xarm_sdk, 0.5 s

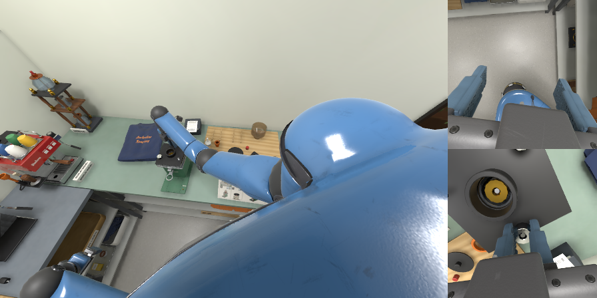R 665 -133 1021, 0 0 -100, 91 42 0, 21. L 376 387 992, 29 18 -94, 50 -86 -1, 94. Base. Head -38 55. Camera 87 -44 1701, 45 -35 -82, -62 -79 0
right.set_servo_cartesian([664.6, -133.4, 1021.3, 179.9, 0.2, 114.6])
right.set_gripper_position(193)
left.set_servo_cartesian([375.9, 386.9, 991.6, -179.6, -20.0, 30.0])
left.set_gripper_position(850)
base.move(0.0, 0.0, 0.0)
head.move(-38.0, 55.0)

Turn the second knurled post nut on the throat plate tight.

right.set_servo_cartesian([663.8, -133.5, 1020.8, 179.8, -0.1, 57.3])
right.set_gripper_position(112)
left.set_servo_cartesian([375.8, 386.9, 991.8, -179.6, -20.0, 30.0])
base.move(0.1, 0.1, 0.0)
